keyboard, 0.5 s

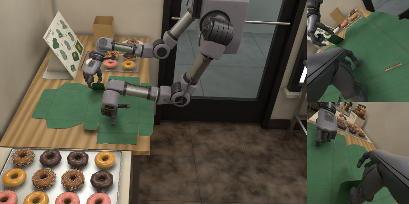R -267 1013 1594, 4 99 -15, -53 -10 -84, 35, tips 15 12 113, 24 81 114, 5 43 75, -11 40 66, -27 38 59. L -148 1077 1380, 0 100 0, 19 0 -98, 35, tips 16 -12 113, 24 -80 114, 5 -44 75, -11 -40 66, -27 -38 60. Base. Camera 1922, 3 57 82, 100 -5 0

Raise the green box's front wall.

R> a1 r17 s6 k1 e5 l1 x1
